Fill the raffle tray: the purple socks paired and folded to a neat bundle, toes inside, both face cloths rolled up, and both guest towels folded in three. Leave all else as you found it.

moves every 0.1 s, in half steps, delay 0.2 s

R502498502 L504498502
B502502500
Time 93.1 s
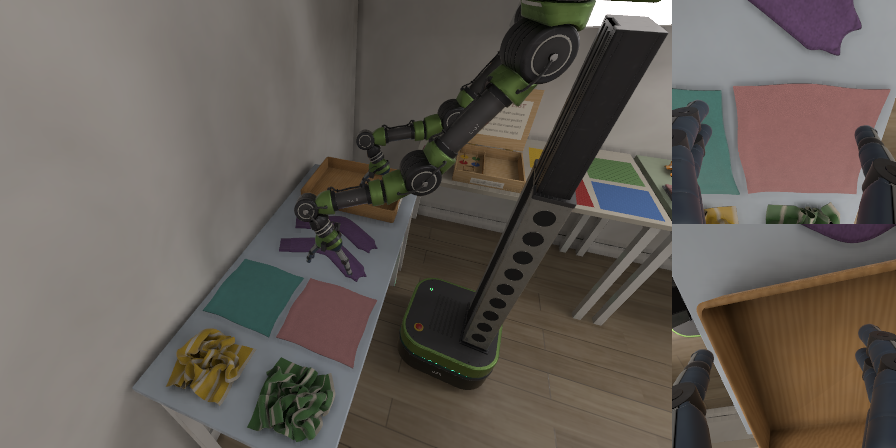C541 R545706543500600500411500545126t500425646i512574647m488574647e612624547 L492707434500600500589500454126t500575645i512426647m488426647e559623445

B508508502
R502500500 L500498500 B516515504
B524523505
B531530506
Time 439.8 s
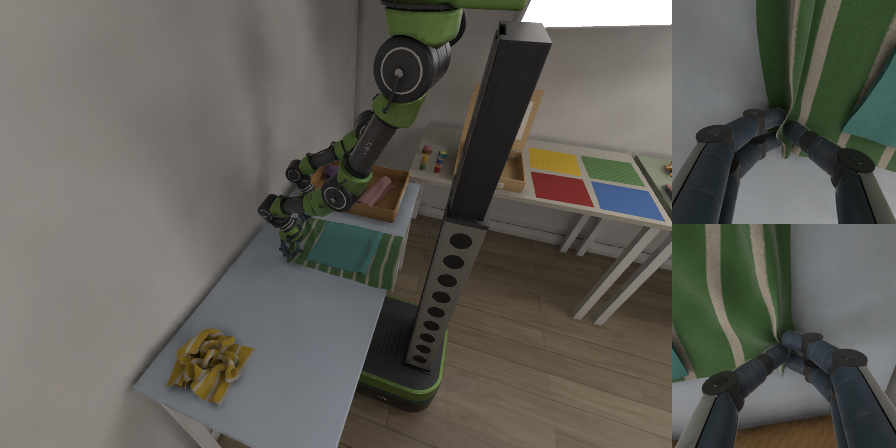C541 R466730528480598505405480525000t500496646i512507647m488508647e534627523 L454732472489599502597511480000t500508644i512493645m488495647e507631434

R521460494504508514500 L506472497504510520500
R525458493506508513500 L508470499504512520500
R529458491506508513500 L512470499506512519500
R533456488506508513500 L514470496506512519500
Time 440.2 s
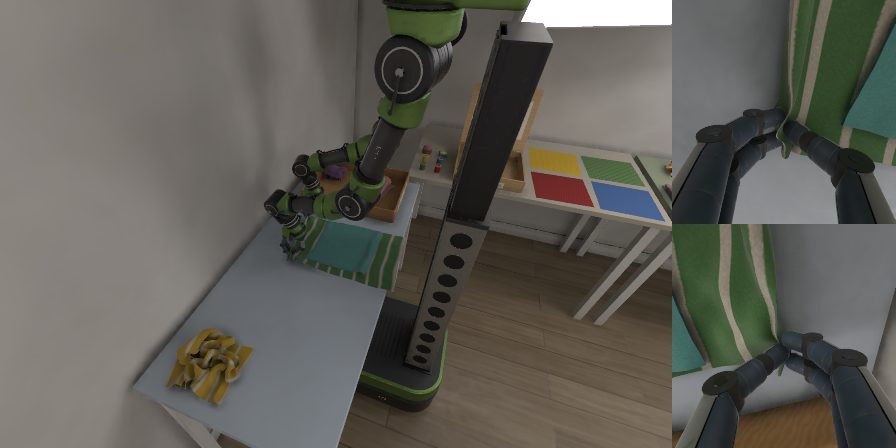C541 R469724527473596508408472529000t500496646i512507647m488508647e548633521 L455727471479598506594522475000t500508644i512493645m488495647e516634429

R537456488504508514500 L518470496506512519500
R539458486504508514500 L517470494506512519500
R537462488504508514500 L519472494506512519500
R537468486503506512500 L519474492506508519500
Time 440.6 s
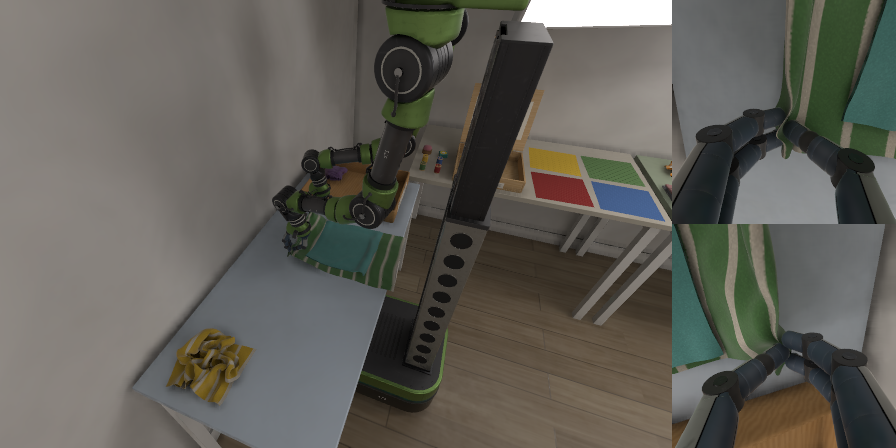C541 R475716525466593512412464532000t500496646i512507647m488508647e562636520 L457722471469594511589533469000t500508644i512493645m488495647e526637423

R539472486505504511500 L523476491506506517500
R540476483506502513500 L527478489504504516500
R544476483506500513500 L533478488504502516500
R546478483506500515500 L537478486506500513500
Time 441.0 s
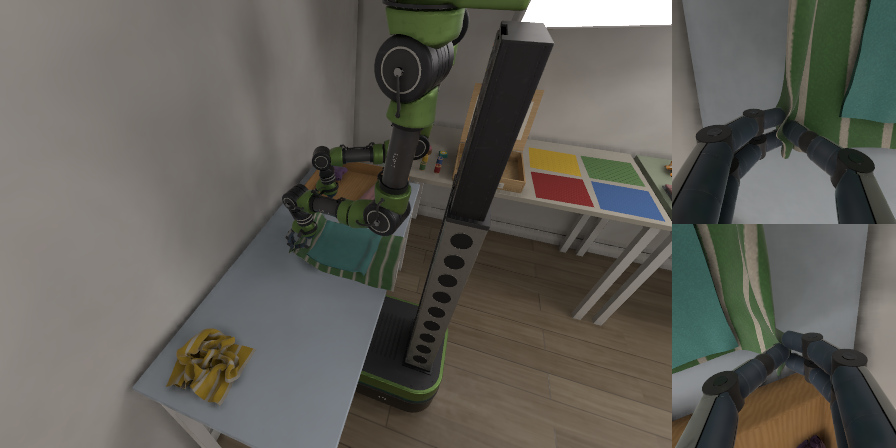C541 R481711523460590516416457533000t500496646i512507647m488508647e573637519 L460718470460590516584543467000t500507644i512493646m488495647e535637417

R548478482506500513500 L543480485506500513500
R548480482506500513500 L544480483506500513500
R546482483504500514500 L544482483506500513500
R546484483504500514500 L544482483506500513500
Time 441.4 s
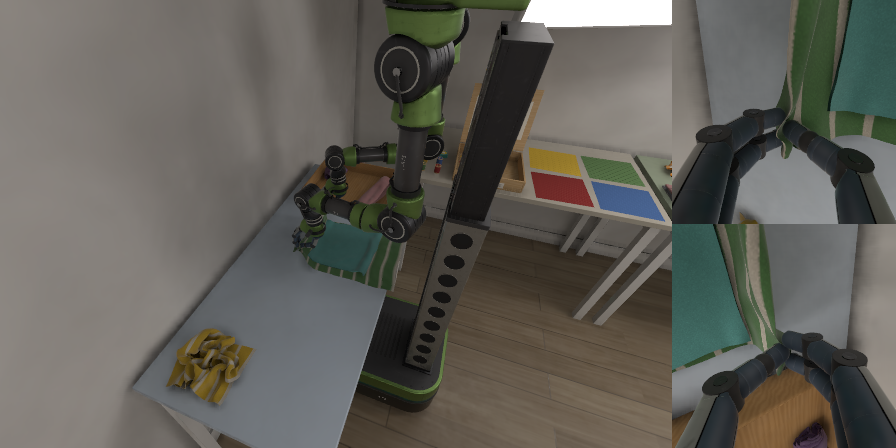C541 R488707520453586519420449532000t500496646i512507647m488508647e586637519 L466714467453586518580551468000t500507644i512493646m488495647e544637410

R548484480504500514500 L544482483506500513500
R548482480505500511500 L542482483505500511500
R548482482505500511500 L542482483505500511500
R546484483503500510500 L542482483503500510500
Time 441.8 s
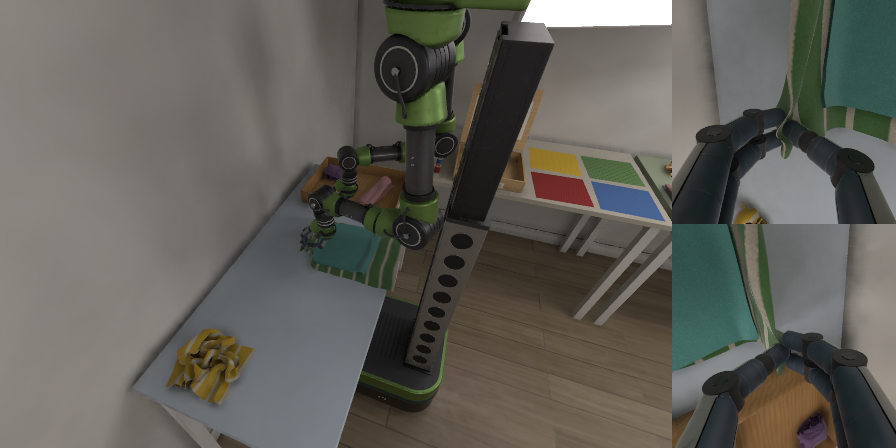C541 R496705517446582521424442531000t500496646i512507647m488508647e597635521 L474711464446582521576558470000t500507644i512493646m488495647e552635402

R546484483503500510500 L542484483503500510500
R546484483503500510500 L542484483503500510500
R546486483503500510500 L542484483505500509500
R546486483503500510500 L544484483505500509500
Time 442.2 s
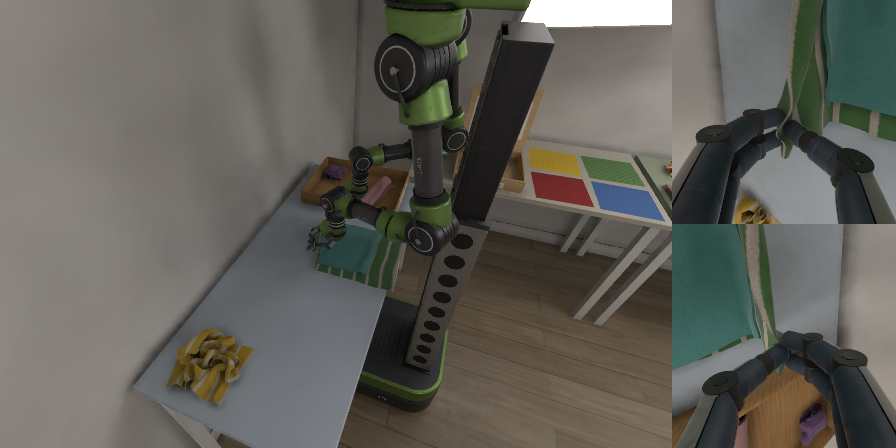C541 R504702514442578523428437529000t500496646i512507647m488508647e606632526 L481708462442578522573562471000t500507644i512493646m488495647e558632394

R546486481503500510500 L544484483503500510500
R548488480503500510500 L544486483503500510500
R546488483503500510500 L542486483503500510500
R541490485503500508500 L537490486503500508500
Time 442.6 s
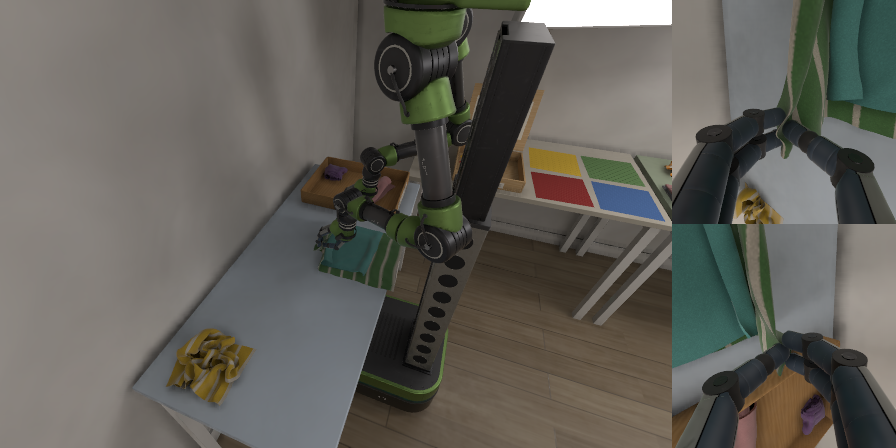C541 R511699511437574525431433528000t500496646i512507647m488508647e613629533 L488705459437574524569567473000t500507644i512493646m488495647e560628384

R531492488503500506500 L529490489503502506500
L517494492502502504500
R508498497
hold
